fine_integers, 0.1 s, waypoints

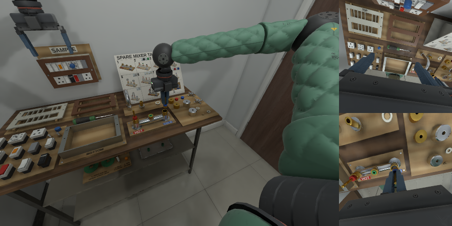R 618 -214 962, 0 -1 -100, 1 -100 1, 7. L 827 186 1176, 0 0 -100, 0 -100 0, 110. Base. Head -23 38. Camera 141 -34 1294, 72 -31 -62, -39 -92 0
61840,-21413,96177,31358,210,15,705,82730,18610,117621,-31398,-3,40,11000,0,0,0,-4015,6632

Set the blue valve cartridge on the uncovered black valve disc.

61534,-20926,95617,31375,285,4,0,82747,18506,117621,-31402,-3,24,11000,8,-58,7,-3909,6619
